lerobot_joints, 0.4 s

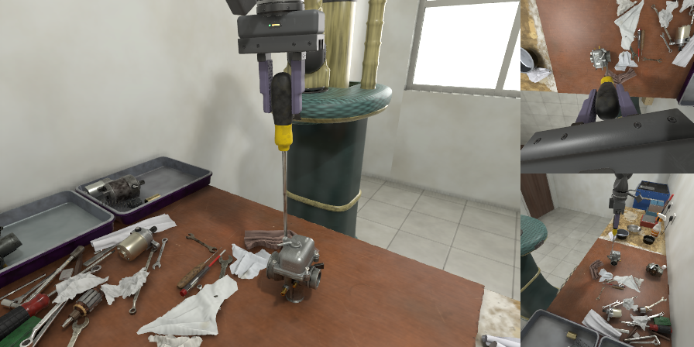R joints -23 34 4 86 -1 60 11, 541 238 342, 0 3 -100, 27 -96 -3, 33. Torso joints 724. Camera 926 498 437, -71 -57 -41, -61 79 -3
{"j1.pos": -23.2, "j2.pos": 33.5, "j3.pos": 3.9, "j4.pos": 86.3, "j5.pos": -0.8, "j6.pos": 59.8, "j7.pos": 11.4, "grip.pos": 30, "t1.pos": 723.6}

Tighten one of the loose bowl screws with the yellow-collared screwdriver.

{"j1.pos": -24.8, "j2.pos": 33.8, "j3.pos": 1.3, "j4.pos": 85.8, "j5.pos": 1.1, "j6.pos": 60.0, "j7.pos": 21.1, "grip.pos": 21, "t1.pos": 723.6}
